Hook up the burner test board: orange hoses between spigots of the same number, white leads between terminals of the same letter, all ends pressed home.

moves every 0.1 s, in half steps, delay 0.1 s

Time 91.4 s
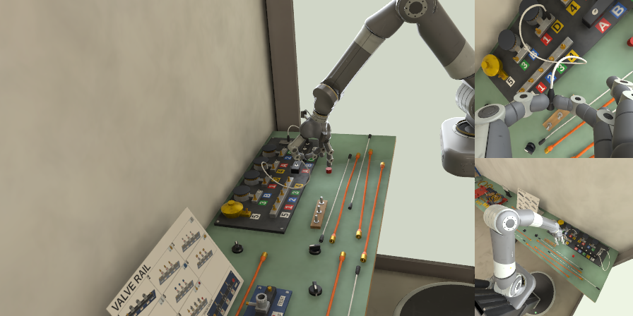C527 R538707646464592516588528539005t500480658i530594676m500509660r470595676e621570605

R526452606520496518500m500492495
R523452605520496515500t500506497m500490494
R522452604522498514500t500507497m500489494
R523454605522498511500t500508496m500488492
R523452605522498511500t500509495m500486491
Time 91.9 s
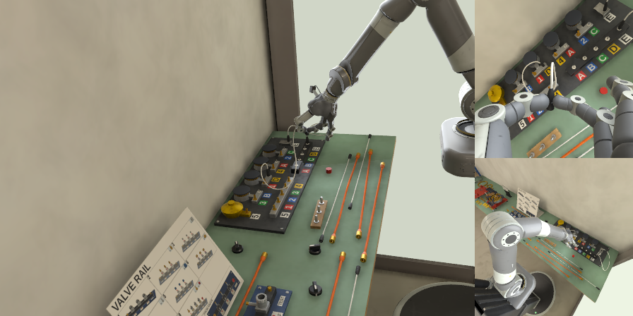C527 R544694676450581532582532548005t500480658i530594676m500509660r470595676e635565618

R522452606523500509500
R523452605524502508500
R521452602525502505500
R523454605525504505500
R520454605527506504500e498504508
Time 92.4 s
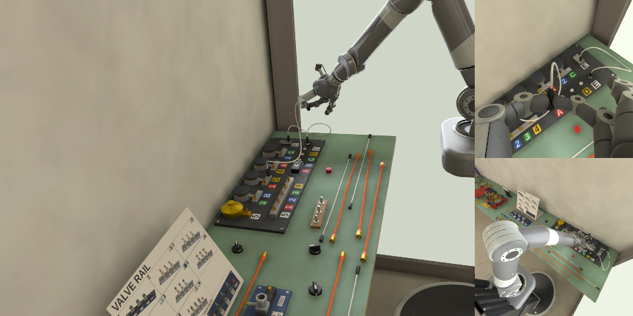C527 R550680706446568549581525554005t500480658i530594676m500509660r470595676e642564627

R520454605526508502500e488506503
R521452602526508502500e485506506
R522454604527510501500e480510509
R522458606527512501500e472516512
R517474600527514501500e461522517
